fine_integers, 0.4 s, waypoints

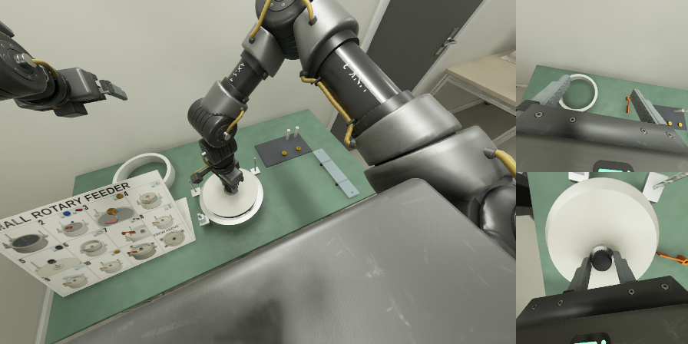R 426 -55 943, 0 0 -100, 91 42 0, 41. L 604 179 1233, 74 -4 -67, -5 -100 0, 110. Base. Camera 116 -29 1475, 51 -22 -83, -40 -92 0
42597,-5530,94313,-16929,-26450,52,4101,60370,17898,123325,28502,-744,12674,11000,0,0,0

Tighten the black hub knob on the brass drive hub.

42558,-5375,94362,-4050,-31133,37,4101,60342,17921,123328,28500,-744,12676,11000,0,0,-1
